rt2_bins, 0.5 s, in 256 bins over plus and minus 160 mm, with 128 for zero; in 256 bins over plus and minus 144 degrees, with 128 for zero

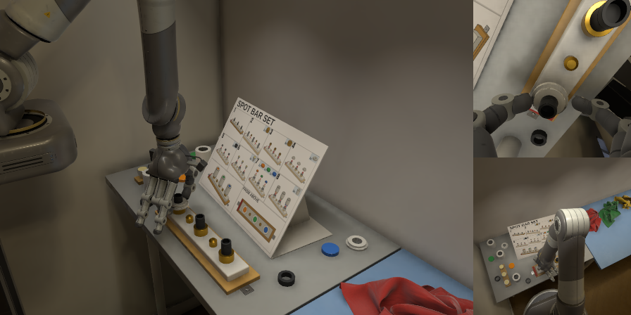R 391 -18 60, 5 3 -100, -85 -52 -6, 55, tips 0 -40 162, 30 121 160, 0 38 166, -30 119 162. Camera 76 -922 664, 43 78 -45, 87 -49 -2

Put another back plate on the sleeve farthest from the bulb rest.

0 126 136 149 128 129 132 141 128 124 133 128 129 127 128 129 130 128 131 125
